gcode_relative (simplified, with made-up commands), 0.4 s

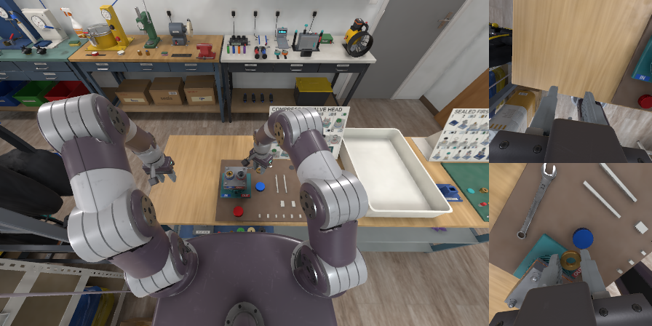R 480 -70 144, 0 -1 -100, -65 -76 0, 30. L 388 319 215, 1 0 -100, 4 -100 0, 37. Base. Head 0 55. Camera 15 1 861, 57 0 -82, 0 -100 0

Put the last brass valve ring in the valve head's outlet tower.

T1 G91 G1 X-18.0 Y70.7 Z20.7 A0.2 B-0.1 C10.5 S26.9
T2 G91 G1 X0.0 Y0.3 Z-0.1
